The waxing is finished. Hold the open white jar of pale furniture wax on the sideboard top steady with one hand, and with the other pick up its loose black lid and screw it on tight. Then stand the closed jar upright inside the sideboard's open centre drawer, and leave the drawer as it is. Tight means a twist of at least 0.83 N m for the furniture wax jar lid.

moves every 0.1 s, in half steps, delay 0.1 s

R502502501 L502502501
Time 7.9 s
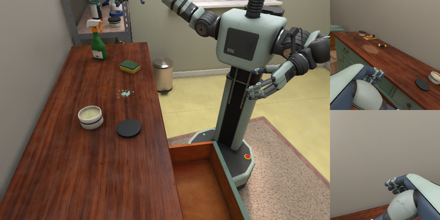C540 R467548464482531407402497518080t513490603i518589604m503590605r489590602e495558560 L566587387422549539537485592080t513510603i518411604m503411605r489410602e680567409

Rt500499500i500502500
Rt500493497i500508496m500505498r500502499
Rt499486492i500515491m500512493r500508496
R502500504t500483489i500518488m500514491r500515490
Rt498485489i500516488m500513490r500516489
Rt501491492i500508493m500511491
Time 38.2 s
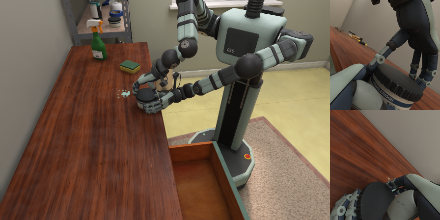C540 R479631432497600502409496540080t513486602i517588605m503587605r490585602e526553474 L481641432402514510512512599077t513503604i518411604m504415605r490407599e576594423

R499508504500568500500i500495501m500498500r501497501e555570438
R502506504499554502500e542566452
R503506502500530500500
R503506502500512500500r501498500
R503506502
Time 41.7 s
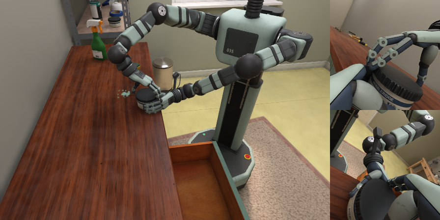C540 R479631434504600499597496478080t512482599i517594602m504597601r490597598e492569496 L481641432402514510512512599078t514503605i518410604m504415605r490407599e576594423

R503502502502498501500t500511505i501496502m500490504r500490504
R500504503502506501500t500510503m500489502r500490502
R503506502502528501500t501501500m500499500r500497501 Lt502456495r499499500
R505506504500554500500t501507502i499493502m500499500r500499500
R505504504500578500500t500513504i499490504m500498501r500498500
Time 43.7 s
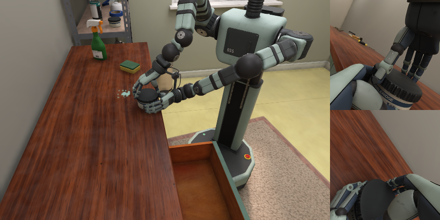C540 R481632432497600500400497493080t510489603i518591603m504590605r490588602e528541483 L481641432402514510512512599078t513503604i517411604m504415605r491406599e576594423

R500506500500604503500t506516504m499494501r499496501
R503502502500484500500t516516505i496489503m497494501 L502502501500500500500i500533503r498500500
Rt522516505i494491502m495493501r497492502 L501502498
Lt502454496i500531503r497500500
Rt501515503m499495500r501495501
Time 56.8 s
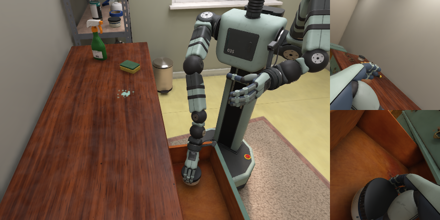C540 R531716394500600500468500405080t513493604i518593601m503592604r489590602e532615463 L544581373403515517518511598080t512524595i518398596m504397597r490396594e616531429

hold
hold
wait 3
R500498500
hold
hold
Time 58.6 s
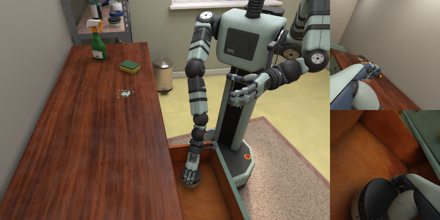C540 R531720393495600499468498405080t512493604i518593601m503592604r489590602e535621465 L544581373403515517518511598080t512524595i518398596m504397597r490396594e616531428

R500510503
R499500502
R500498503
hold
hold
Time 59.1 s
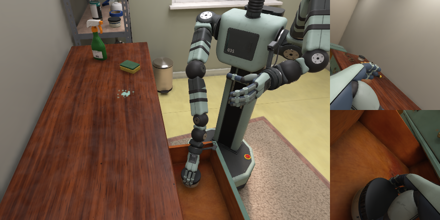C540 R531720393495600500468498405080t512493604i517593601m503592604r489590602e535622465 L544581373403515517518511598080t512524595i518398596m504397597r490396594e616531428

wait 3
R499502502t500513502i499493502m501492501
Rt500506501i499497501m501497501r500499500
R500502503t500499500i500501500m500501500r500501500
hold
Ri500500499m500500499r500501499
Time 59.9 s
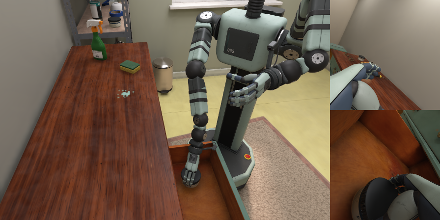C540 R531720393495600500468498405080t512491603i518595601m503594604r489591602e535622465 L544581373403515517518511598080t512524595i518398596m504397597r490396594e616531428

Rt500500501i500500499m500501499r500501499
Rt500499500i500502498m500502498r500502498
Rt500495499i500507496m500506496r500506497
Rt500488494i500512491m500509493r500509495
Rt501485491i500513491m500510493r500511493
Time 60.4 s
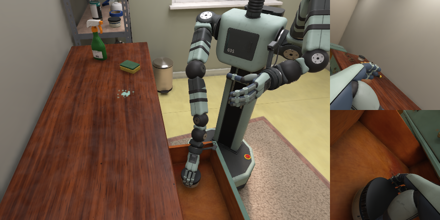C540 R531720394495600500468498405080t512486602i518601596m503599599r489597599e535622465 L544581373403515517518511598080t512524595i518398596m504397597r490396594e616531428

Rt500490494i500508494m500506496r501507495
Rt498496497i500503498m500502499
Rt500500499i500499501m500499501
Ri500498502m500498502
Ri500497503
hold
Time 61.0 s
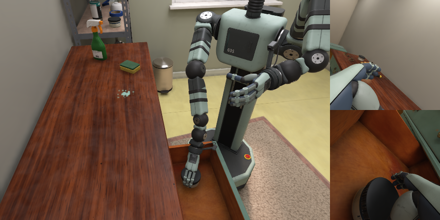C540 R531720394495600499468498405080t513476595i518607592m503604597r490603594e535622465 L544581373403515517518511598080t512524595i518398596m504397597r490396594e616531428

Ri500497502
Ri500497502
Ri500497502
Ri500497502
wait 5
R500492503
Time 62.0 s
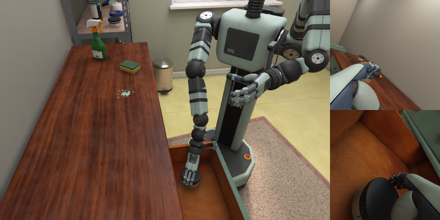C540 R531720393495600499468498405080t513476595i518602596m503603597r490603594e535622465 L544581373403515517518511598080t512524595i518398596m504397597r490396594e616531428

R500478503
R499456502
R499438502
R499420502
R499410504
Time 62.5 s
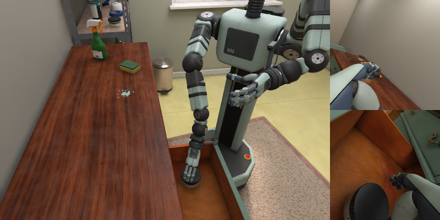C540 R531707393495600499468498405080t512477596i518602596m503603597r490603594e529607462 L544581373403515517518511598080t512524595i518398596m504397597r490396594e616531428

R500404503
R500408503
R499416502
R500428503
R500440503
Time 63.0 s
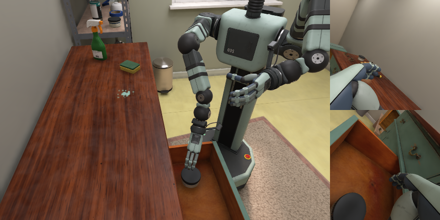C540 R531684394495600499468497405080t512477596i518602596m503603597r490603594e524586462 L544581373403515517518511598080t512524595i518398596m504397597r490396594e616531428

R500450503
R500468503
Re494490505
R499498502
hold
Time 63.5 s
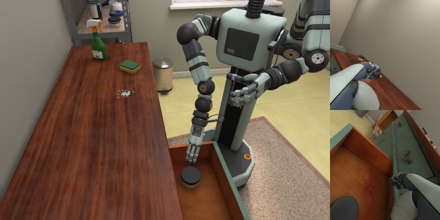C540 R531677394495600499468498405080t512477596i518602596m503603597r490603594e523581464 L544581373403515517518511598080t512524595i518398596m504397597r490396594e616531429

hold
hold
hold
hold
hold
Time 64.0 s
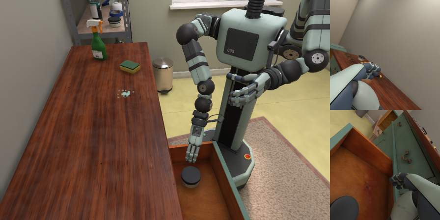C540 R531677394495600499468498405080t512477596i518602596m503603597r490603594e523581464 L544581373403515517518511598080t512524595i518398596m504397597r490396594e616531429

hold
R500502503
hold
hold
hold
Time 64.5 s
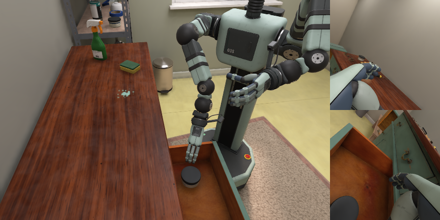C540 R531677394495600499468498405080t512477596i518602596m503603597r490603594e523581464 L544581373403515517518511598080t512524595i518398596m504397597r490396594e616531429

done
